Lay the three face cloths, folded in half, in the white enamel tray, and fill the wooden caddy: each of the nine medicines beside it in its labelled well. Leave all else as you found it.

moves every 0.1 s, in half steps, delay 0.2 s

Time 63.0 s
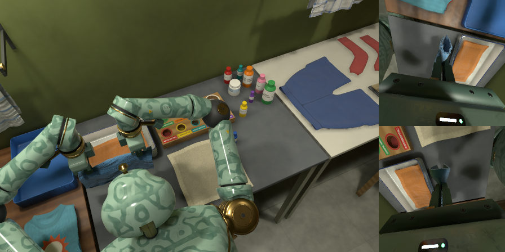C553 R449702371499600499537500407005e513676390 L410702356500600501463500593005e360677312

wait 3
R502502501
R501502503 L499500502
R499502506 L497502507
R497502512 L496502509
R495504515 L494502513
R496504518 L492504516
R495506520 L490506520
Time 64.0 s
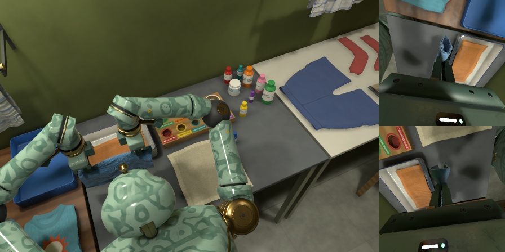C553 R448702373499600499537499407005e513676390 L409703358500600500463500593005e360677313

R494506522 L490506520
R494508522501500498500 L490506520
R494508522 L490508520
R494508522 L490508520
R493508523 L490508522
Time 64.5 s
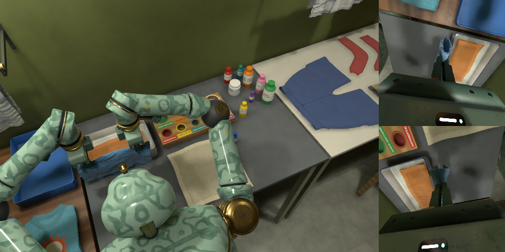C553 R446704378500600499537499407005e512677390 L407704363501600500463500593005e362677314

R493508523 L490510520
R494510522 L490510520
R495512520 L490510520499500502500
R494512522 L490512520
R494512522 L491514518
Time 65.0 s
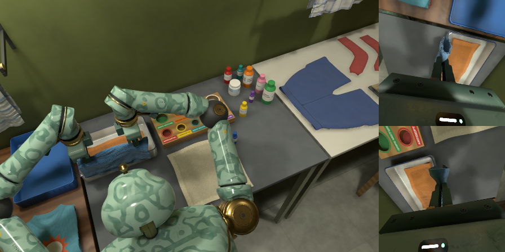C553 R444706384500600499537499407005e511678391 L405706369501600500463500593005e363678317

R495514520503500499500 L490514517
R495514520 L490514517
R495514520 L491514518
R495516520 L491514518
R496516518 L492516516
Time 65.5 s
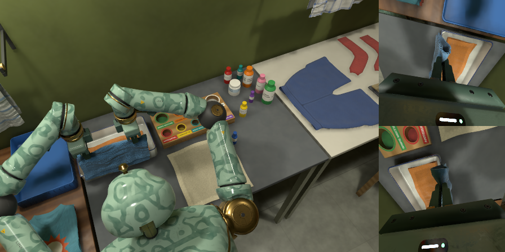C553 R441709390500600499537500407005e509679391 L402710375501600500463500593005e364680319

R496516518 L490516515
R496518518 L490518515
R496518518 L492518516
R496518518 L492518516
R497518516 L490518515
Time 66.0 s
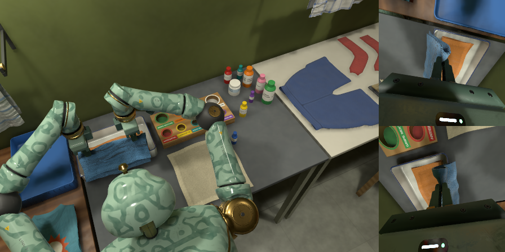C553 R439714395499600499537500407005e508682392 L400714380501600500463500593005e365682321

R497518516 L491518514
R496518518 L493518514
R497520516 L493518514
R497520516 L490520515
R497520516 L491520514
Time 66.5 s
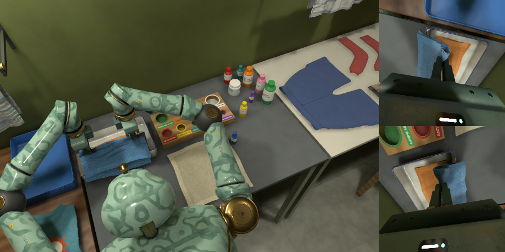C553 R438718400499600499537500407005e506684392 L399718384501600500463500593005e366684323

R497520516 L491520514
R497520516 L491520514
R497520516 L491520514
R497520516 L491520514
R498518517 L493518514
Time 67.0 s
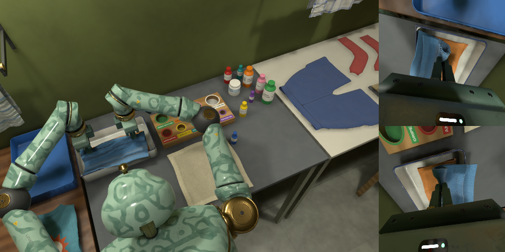C553 R436723404499600499537499407005e505687393 L397723389501600500464500593005e368687325

R498518517 L493518514
R497518516 L491518514
R497520516 L490520515
R496520518 L490518515
R498518519 L490518515
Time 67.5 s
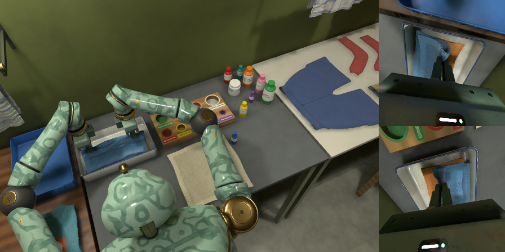C553 R434728408499600499537500407005e503690393 L395728393501600500463500593005e370690328

R498516519 L490516515
R496516518 L490516515
R496516518 L490518515
R498516519 L490516515
R498514519 L490514515
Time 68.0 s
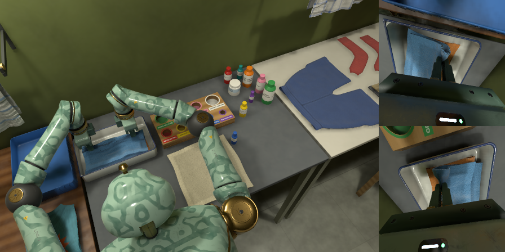C553 R432733413499600499537499407005e500692392 L393732398501600500463500593005e372692331

R498512519 L490512515
R498510514 L491508514
R498506513 L493506510
R500504509 L494504504
R502504505 L495504502
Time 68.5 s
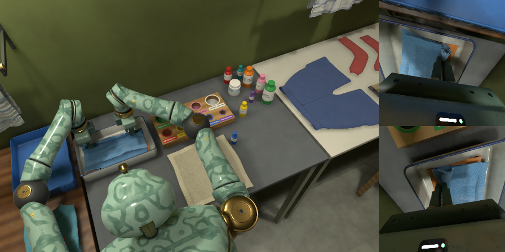C553 R430736417499600499537499407005e496694391 L392735403501600500463500593005e376694333

hold
L498502499498500504500
hold
hold
R504500502501500498520 L496502498499498502520
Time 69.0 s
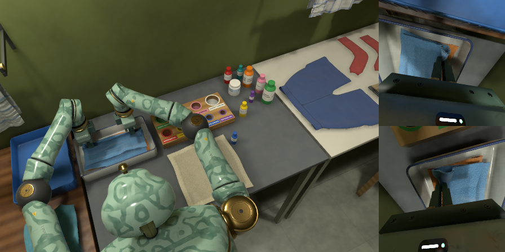C553 R430736418499600499537500407005e496694391 L391736404501600500464500593005e377694334

hold
L499500497
hold
hold
hold
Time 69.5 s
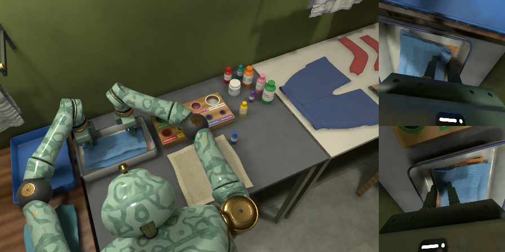C553 R430736419500600499537499407025e496694391 L391736404500600500463500593025e377694334

hold
R500496500 L500496500
R499494502 L499494502502500501500
R498490504502500501500 L500490504
R497484505504500502500 L499484506504500502500
R497478510506500501500 L498478508506502501500
R497474512508500502500 L496472509508500502500
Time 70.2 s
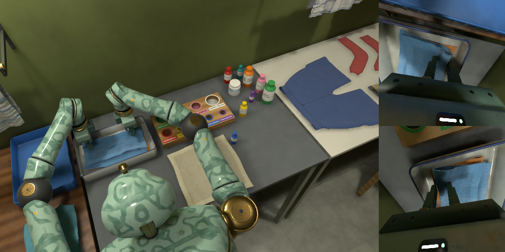C553 R430735420499600500537500407025e495693391 L390735404499600501463499593025e378693334

R497468507509500504500 L497468507507500503500
R498464504509500504500 L499466506509500504500
R501462503509500504500 L499464502509500504500
R501464498507500503500 L499464497509500504500
R502466496505500503500 L504464497
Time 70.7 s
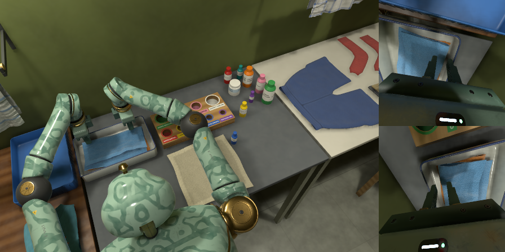C553 R429727422497600508537508407025e496688390 L390727407497600508463491593025e378688333

R505468494 L505466494
R511468486498500499500 L511470486498500499500
R515470478496500498500 L517470479
R518474476496500498500 L520474476496500498500
R523480476496500498500 L521480475
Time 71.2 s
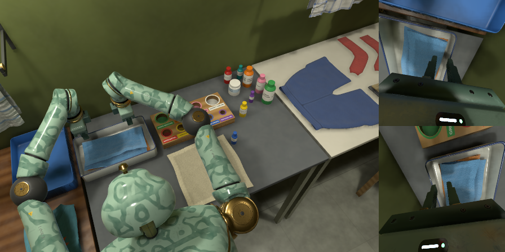C553 R431718420496599510537511408025e498683389 L391718405495599510463489592025e378683331

R523486476496500498500 L521486475496500498500
R520488476496500498500 L523488476495500497500e495500496
R520490476495500497500e517504506 L524488478495500497500
R525492476494500499500e522504509 L524492478496500498500
R527494477495500497500 L525494476496500498500
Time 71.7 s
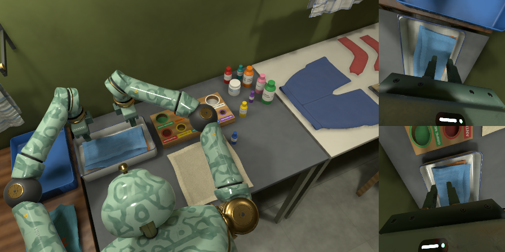C553 R436714414497600507537507407025e504681390 L397714398497600507463493593025e376681329

R527492475495500497500 L526492475495500497500
R525494476495500497500 L527494477495500497500
R524496478 L526496479495500497500
R520496481496500498500 L522496482
R517496484496500498500 L516496485496500498500
